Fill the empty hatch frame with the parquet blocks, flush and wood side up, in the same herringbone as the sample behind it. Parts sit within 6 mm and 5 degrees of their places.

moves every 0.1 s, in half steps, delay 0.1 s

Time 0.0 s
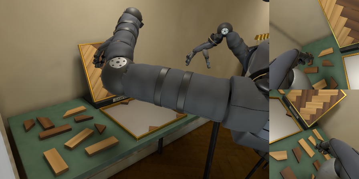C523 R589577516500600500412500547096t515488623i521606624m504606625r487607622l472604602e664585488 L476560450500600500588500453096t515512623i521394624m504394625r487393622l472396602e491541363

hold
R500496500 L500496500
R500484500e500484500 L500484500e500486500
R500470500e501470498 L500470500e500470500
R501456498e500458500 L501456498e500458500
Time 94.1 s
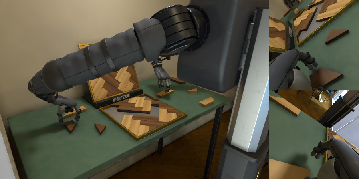C523 R547621535499600500552500415051t515514624i524579625m507580626r490540565l479539559e602548534 L424626449500600500421500438051t515486624i524421625m507420625r490460566l479461560e447547381

R522530547501470499500
R509516522501484499500
hold
R500500500
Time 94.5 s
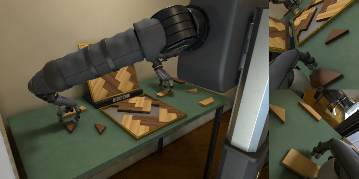C523 R551626544500600500568500427051t515514624i524579625m507580626r490540566l479539560e597548533 L424626449500600500421500438051t515486624i524421625m507420625r490460566l479461560e447547381

hold
R500502500
R500512500
R500524500t500504500i500496500m500495500
R500526500t500512500i500488500m500488500
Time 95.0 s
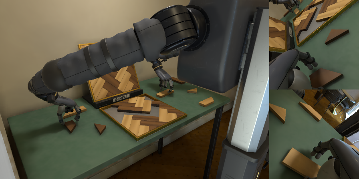C523 R551626544500600500568500427051t515514624i524579625m507580626r490540566l478539560e597549533 L424626449500600500421500438051t515486624i524421625m507420625r490460566l479461560e447547381

R500522500t500512500i500488500m500488500
R500512500t500501500i499500500m500500499
Rt501508498i499499499m499499498r500501499l500500498
Rt502514497i499497499m499497498r500500497l501500497
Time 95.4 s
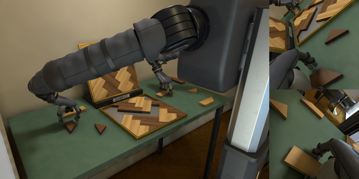C523 R551631544500600500568500426041t515517625i524573626m507573626r490540566l478539560e595551532 L424626449500600500421500438051t515486624i524421625m507420625r490460566l479461560e447547381

Ri499494499m500495499r500500497
R500496500t501514497i499491498m500492498r500500497l501501497
R501490499r500500497
R500476500r500500497l500500498
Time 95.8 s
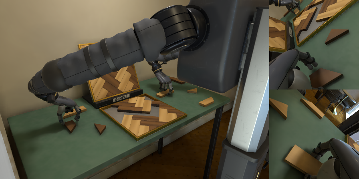C523 R551631544500600500568500427039t515520624i523574625m506574625r490540562l479539556e595551532 L424626449500600500421500438051t515486624i524421625m507420625r490460566l479461560e447547381

R500464497i500493499r500500497l500500498
R494458483500496500500
R487458461500488500500r500501497l500501498
R471458425500476500500e499484504
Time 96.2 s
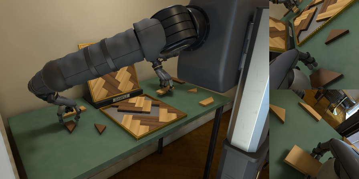C523 R551626544500600500568500427039t515519624i524574625m506574625r490540559l479540554e598548533 L424626449500600500421500438051t515486624i524421625m507420625r490460566l479461560e447547381

R460460393500466500500e480490501
R455474377500460500500r500501499l500501499e456490498
R454492376500460500500e439496490
R454500376499460499500e424500482
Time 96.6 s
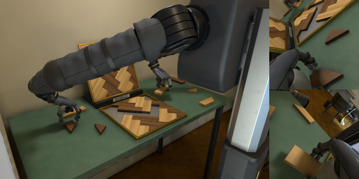C523 R544618526500600501581501442039t515519624i524574625m506574625r490541557l478541552e594546534 L424626449500600500421500438051t515486624i524421625m507420625r490460566l479461560e447547381

R454502376497460500500r499501499e413498474
R455514377497460500500e408510461
R458528383500462500500e412526448
R469532409500472500500e433530452
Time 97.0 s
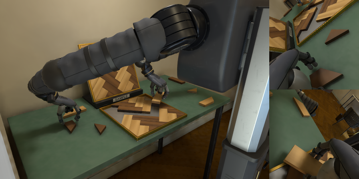C523 R533618496500600500596500472039t515519624i524574625m506574625r490542556l478542551e576546528 L424626449500600500421500439051t515486624i524421625m507420625r490460566l479461560e447547381

R481526444499484501500
R492516476499492501500
hold
hold
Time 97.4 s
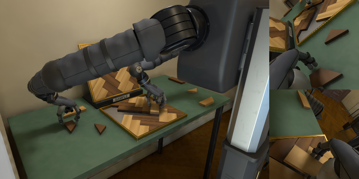C523 R528624482499600500599501487039t515519624i524574625m506574625r489542556l478542551e566551520 L424626449500600500421500438051t515486624i524421625m507420625r490460566l479461560e447547381

R500498500
hold
hold
R500506500 L501510501
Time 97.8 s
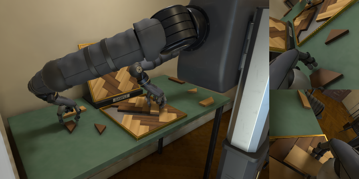C523 R528624482499600500599501487039t515519624i524574625m506574625r489542556l478542551e566551520 L424626449500600500421500438051t515486624i524421625m507420625r490460566l479461560e447547381

R500512500500498500500 L501522501t500496500i500504500m500504500
R500514500 L501526501t500488500i500512500m500512500
R500512500t500515498m500494499r500501500 L500520500t500488500i500512500m500512500
R501506499 L500512500t500497499i500501499m500501499
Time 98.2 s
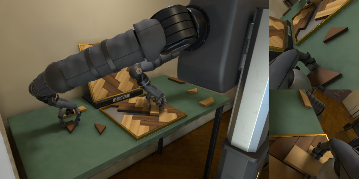C523 R528626483499600500599501488039t515519624i524574625m506574625r489542556l478542551e565552520 L424630449500600499421500438042t515482625i524425626m507425625r490460566l479461560e447549383

R503502497t500511498i499494499m500495499 Lt501490498i499501499m499501498r500500498l500499498
Rt501503499i500498499m500498499r500499500 L500504497t502484497i499504499m499503498r500500497l501500497
R500502500t501499500i500501500m500500499 Li499506499m500505498r500500497l501499497
Rt501498500i500502500m500502500 L500496500i499508499m500507499r500500497l501499497
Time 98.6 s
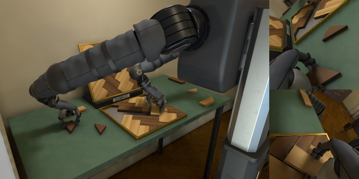C523 R528627482499600500599501488040t515519624i524574625m507574625r490543556l478542551e565553519 L424631449500600500421500439040t515481624i524426625m506426625r490460564l479461558e448550384

Rt500497500i500503500m500503500 L500490500r500500497
R500492500t500496500i500504500m500504500 L500476500r500500497l500500498
R503484500t500497500i500504500r500500502l500499501 L503464503500498500500t500486497m500507498r500500497l500500498
R514476505500504500500m500502500l501498503 L515458511500496500500
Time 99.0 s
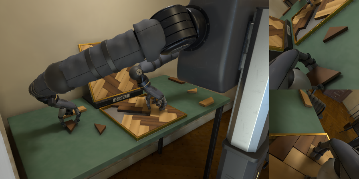C523 R528627482499600500599501488047t515515624i524577625m507577625r490542556l478542551e565553519 L424629449500600500421500438039t515480624i523426626m506426625r491460561l479460555e447549382

R529470510500508500500r500499506l501498505 L533456523500492500500r500499497l500499498
R550468519500514500500r500499504l500500504 L565458544500486500500e493476472
R569472526500520500500l500500502 L593462564500480500500e495476479
R582478532500522500500r500500502l500500502 L609476573500476500500t501485497r499499499l500499499e497490497
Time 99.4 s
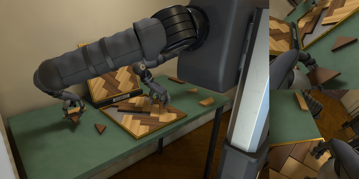C523 R532622484499600500599501484051t515514624i524580625m507579625r490541561l479539555e572550524 L429621453500600499424499435039t515481624i523426625m506426625r491460558l479459552e446544377

R589484533499524499500 L611490575501476499500e500500511
R592492533499526499500r500500502 L609498573501476499500e500504527
R592498533500526500500r500500502l501500502 L608498575501476499500r500498499e500504538
R592500533501526499500r500500502 L608500575501476499500e502504551
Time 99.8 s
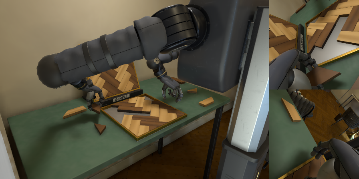C523 R550617490499600500594501467051t515514624i524580625m507579625r490541563l478540558e592547533 L451617468500600499436499423039t515480624i523426625m506426625r490459557l478458551e445543379

R591500535500526497500 L609498573500476500500e505506562
R591500535499526499500r500499501 L609498573500474500500e510512569
R592502533500524500500 L609500573500474500500e517520576
R590504532500524500500 L608500575501476499500
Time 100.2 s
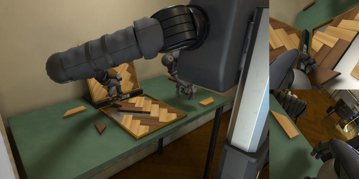C523 R572617498500600500585500447051t515514624i524580625m507579625r490541566l479539559e616542535 L477617485500600499452499412039t515480624i523426625m506426625r490457556l478458551e447545392

R590508532500526500500 L606498574501476499500
R591514535500526500500 L608498572500474500500
R591520535500524500500 L608502572501474501500
R585526532499524499500 L608514575501474501500
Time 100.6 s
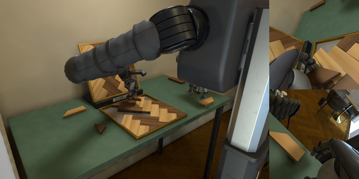C523 R591619505499600500574501432051t515514624i524580625m507579625r490540566l479539559e639535531 L501617501500600499469499405039t515480624i523426625m506426625r490457556l478458551e455553410

R575528528500522500500 L601528571500476500500e584546583
R557526520501516499500 L576532554500482500500e572532561
R537522513501510499500 L547528532501488501500e550522535
R517512505 L519518512
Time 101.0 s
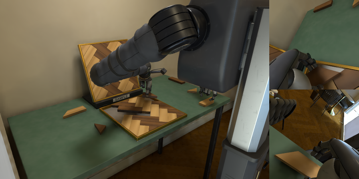C523 R608625511500600500562501422051t515514624i524580625m507579625r490540566l479539559e651530526 L522622515500600499484499401039t515480624i523426625m506426625r490457556l478458551e471562426

L503506503
R499498499500500500500
hold
R500502500
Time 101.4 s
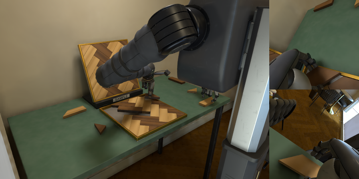C523 R610626512500600501561501421051t515514624i524580625m507579625r490540566l479539559e652530525 L524624517500600500487500401039t515480624i523426625m506426625r490457556l478458551e474563428

R500512500 L499502499
R499522499t500504500i500496500m500496500 L496504499
R499524499t500512500i500488500m500488500 L493506499
R499520499t500512500i500488500 L494508500
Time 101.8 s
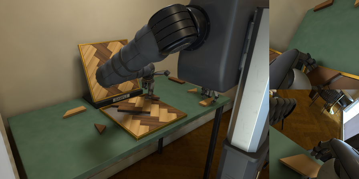C523 R610628512500600500561500421050t515514624i524579625m507579625r490540566l479539559e651531525 L524624517500600500487500401039t515480624i523426625m506426625r490457556l478458551e474563428

R500512500t500502500i499500500m499500500 L497510500500502500500
Rt501509498i499500499m499499498r500501498l500500498 L500512500
Rt501515497i499497499m499497498r500500497 L500510497
R500500500i499494499m500495498r500500497l501500497 Lt501489498i500506499m500505499
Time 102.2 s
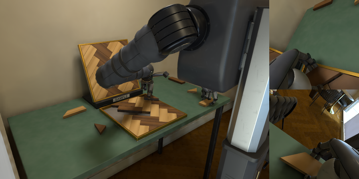C523 R610631512500600500561500421041t515518625i524574626m506574626r490540566l479539559e650532526 L523626517500600500486500401039t515480624i523426625m506426625r490457556l478458551e474564428

R500496500t501514498i499492499m500492499r500500497 L499502499t500496500i500502500m500502500
R499488499r500500497l501501498 Lt500501500i500499500m500499500
R499476499r500500497l500500498 Lt500502500i500498500m500498500
R497464500500502500500t501514497m500493498r500500497l500500498 Lt500503500i500497500m500497500
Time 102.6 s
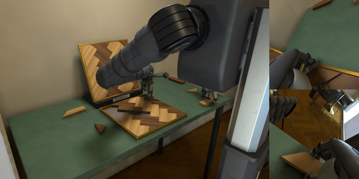C523 R610630512500600500561500421039t515520624i523574625m506574625r490540562l479540556e651532526 L523627517500600500486500401041t515482625i524425626m507425625r490457556l478458551e474564427

R483458495500510500500 L500492500t500504500i500496500m500496500
R461458486500520500500r500501497l500501498 L499484499500498500500r500502504l501502502
R424458473500538500500 L488472489500496500500r500501503l501503503
R392462463500556500500e464506521 L472464474500492500500r500502506l500502505
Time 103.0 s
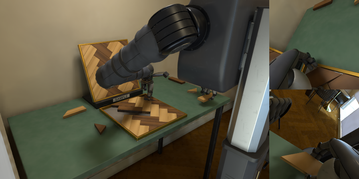C523 R607623511500600500557501418039t515520624i523574625m506574625r490540559l479540554e652529525 L523626517500600500486500401049t515485624i524422626m507422625r490457556l478458551e474564427

R377476457500566500500t500514497r500501499l500501498 L443462453500484500500r500500504
R374492457500566500500 L418466433499476499500r500500504l500500503
R375498456499566501500 L405480426499474499500r500500502e441488416
R375500456499568501500r499501499 L401494430500474500500r500500502l501500502e448486414
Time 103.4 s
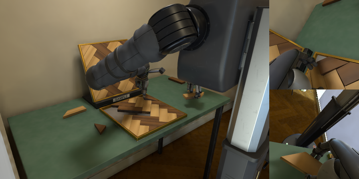C523 R582617502500600501514501401039t515520624i523574625m506574625r490541557l478542551e643533530 L512618508500600500498500400051t515486624i524421626m507421625r490459563l478461557e465562417

R374500457499568501500 L397500438500474500500r500500502e457486417
R375502458501566501500 L395500446500474500500l500500502e464484424
R374502457501566501500 L391500453499474499500r500501501l500500501
R374500457500566503500 L386500458499474499500r500501501
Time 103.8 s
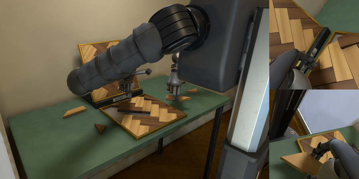C523 R558617495501600500471501404039t515520624i523574625m506574625r490542556l478542551e631539533 L493617496500600500515500401051t515486624i524421626m507421625r490459565l479461559e455559399

R374500457500568503500e420532505 L385500462499474501500
R375500456500568503500e414540496 L385500468499474501500
R375500456500566503500 L384500475500474500500
R374500457500566503500 L382502481500474500500
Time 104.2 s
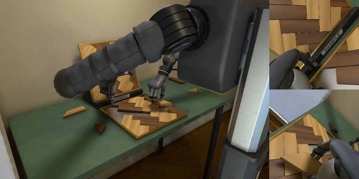C523 R529617485501600500426501433039t515520624i523574625m506574625r490542556l478542551e614547534 L466617486500600500536500407051t515486624i524421626m507421625r490460566l479461559e451555387

R374500457501568501500 L381508485500474500500
R374502457501568501500 L379514489500474500500e494486497
R372516456503568503500 L381526494500474503500e498492511
R378530458503564503500 L387534496500474503500
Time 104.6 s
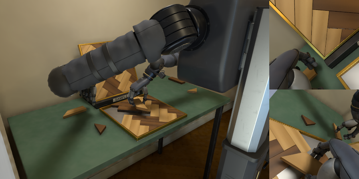C523 R502617476502600499403501475039t515520624i523574625m506574625r490542556l478542551e593562525 L440619483501600500553499415051t515486624i524421626m507421625r490460566l479461559e449552384

R410532468501548501500 L416536499500482500500
R444526481501532501500 L448528501500488500500
R474516493 L479514502
L496504502
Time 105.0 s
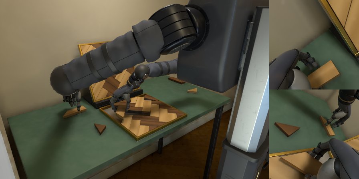C523 R482623469501600499401501511039t515520624i523574625m506574625r490542556l478542551e576573509 L421626483501600500564499424051t515486624i524421626m507421625r490460566l479461559e450553388

R501502501501500501500
hold
L500502500
R499506499 L500512500
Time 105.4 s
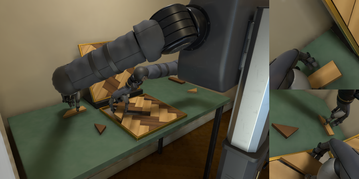C523 R481624469500600500401501513039t515520624i523574625m506574625r490542556l478542551e575574507 L420626483500600500565500424051t515486624i524421626m507421625r490460566l479461559e450553389

R501512499 L501522499t500496500i500505500m500504500
R501514499 L501524499t500488500i500512500m500512500
R500510500 L500520500t500488500m500512500
R499506501 L500512500t501497499i500501499m500501499
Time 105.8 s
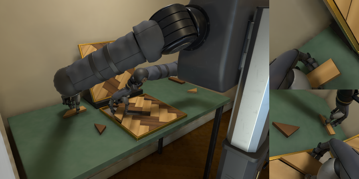C523 R481626469500600500401500513039t515520624i523574625m506574625r490542556l478542551e575575507 L420630483500600500565500424042t515482625i524426626m507425625r490460566l479461559e451555389

Rt501511498i500495499m500494498r500501500 Lt501490498i499502499m499501498r500500498l500500498
R499502501t500504500i500498500m500498500r500501500 Lt502485497i499505499m499503498r500500497l501500497
Rt500499500i500501500m500501500r500499500 Li499507499m500505499r500500497
Rt500498500i500502500m500502500r500499500 L500496500t501485497i499508498m500507498r500500497l501499497
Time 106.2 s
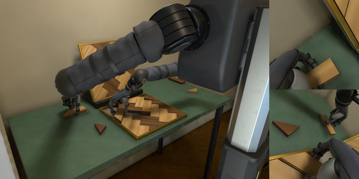C523 R481627469500600500401500513040t515519624i524574625m506574625r490543556l478542551e575575506 L420631483500600500565500424040t515481624i524426626m506426625r490460564l479461558e451555390

Rt500497500i500504500m500503500 L500490500r500500497
R500494500t500496500i500504500m500504500 L499476501r500500497l500500498
R501484501500502500500m500504500r500498502l500499501 L500464500m500507499r500500497l500500498
R512472514500508500500r500499506l501498505 L504466493500498500500
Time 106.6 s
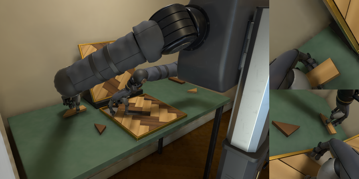C523 R481627469500600500401500513047t514515624i524578625m506577626r490542556l478542551e575575507 L420629483500600500565500424039t515481624i523427625m506426625r490460561l479460555e451555389

R524464530500516500500i500501500r500499505l500499504 L509476487500494500500r500499497l500499498
R545462560500530500500l501499506e542492534 L511482485500494500500
R563466588500542500500r500500502e562494539 L514482485500494500500
R575480602500548500500r500500502l501499504e575498534 L519480479500490500500r499499499l500499499
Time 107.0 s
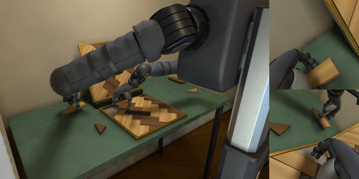C523 R486620475500600500403500525051t514514624i524580625m506580625r490540561l478540556e580574511 L422624481500600500567500426039t515481624i523427625m507426625r491459557l479460552e449553386

R578492602500550500500r500500502l500500502e577500525 L526480472500488500500
R576500600501550499500t501500500r500500502l500500501e574498520 L533482465500484500500
R573500600501550499500r500500502e569494517 L537484460500482500500r500498499
R573500600501550499500r500500502e566490514 L541486462500482500500
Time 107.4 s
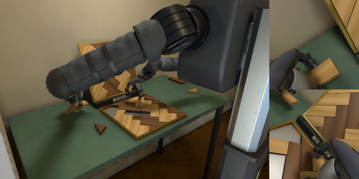C523 R502617497500600500418500558051t515514624i524580625m506580625r490540564l479539559e596573517 L427619475500600500574500432039t515481624i523427625m507426625r490458557l478459551e449552379

R573502600500550500500e564488513 L541488467500482500500
R575502602500550500500e560486512 L546494474499482499500
R576500600501550499500e556486510 L550498478499482499500
R573500600501550499500e549484509 L552500482499484499500
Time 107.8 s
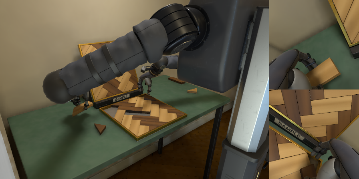C523 R518617518500600500445500584051t515513624i524580625m506580625r490540566l479539559e610571519 L436617468500600500582500443039t515481624i523427625m507426625r490457556l478459551e450553374

R573500600500550500500e544482508 L552500485500484500500e504510504
R573500600500550500500e540482507 L552500496500482500500
R575500599501548499500e536482506 L553500511500482500500
R576500600500548497500e530482506 L552500518499482499500
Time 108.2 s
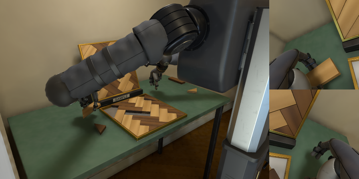C523 R534617540499600500479500598051t515513624i524580625m506580625r490540566l479539559e621567521 L447617465500600501589500454039t515481624i523427625m507426625r490457556l478459551e451556375

R575500602500550500500e523482508 L552500521499482499500
R573500600500550500500 L549504523500482500500
R573500600500550500500 L546510526500482500500
R573500600501550499500 L544514532500482500500
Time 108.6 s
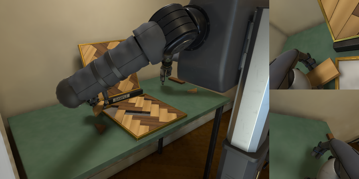C523 R550617561500600499516501599051t515513624i524580625m506580625r490540566l479539559e626563523 L458617469500600500594500467039t515481624i523427625m507426625r490457556l478459551e454562384

R573500600501550499500 L543514536499482499500
R573506600500550500500e486488512 L535514535497484500500
R573514600500550500500e476490514 L531514531499486501500
R573526600501548499500e461496513 L524514522500490500500
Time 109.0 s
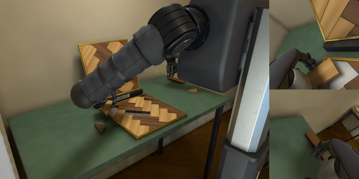C523 R566618583500600499551501586051t515513624i524580625m506580625r490540566l479539559e625561524 L466620476500600500598500479039t515481624i523427625m507426625r490457556l478459551e461568396

R569534593501546499500e445498512 L516512515500494500500
R552534570501536499500 L512510514500494500500
R530526544503522500500 L510510512500494500500
R514514521503510500500 L506506508
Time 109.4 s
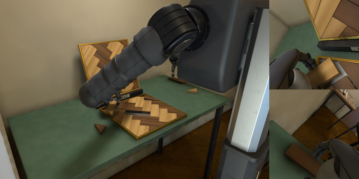C523 R581624602500600499576501565051t515514624i524580625m506580625r490540566l479539559e615560527 L470623480500600499599500485039t515481624i523427625m507426625r490457556l478459551e465571402

hold
R499500499 L501498499
hold
L500500500
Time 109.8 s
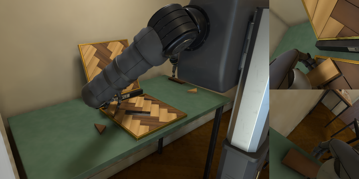C523 R582626605499600500579501561051t515513624i524580625m506580625r490540566l479539559e612560527 L471624481500600499599500487039t515481624i523427625m507426625r490457556l478459551e466572403

R500500500 L499506501
L499510501497500500500
L500512500
L500510500
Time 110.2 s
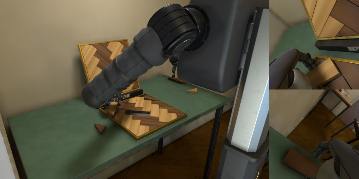C523 R582626605500600500579500562051t515513624i524580625m506580625r490540566l479539559e612560527 L471625481500600499599500487039t515481624i523427625m507426625r490457556l478459551e466572403

L500506500
L501502499t500489498i500506499m500506498
L501502499t500496500i500502500m500502500
L499502499t500501500i500499500m500499500
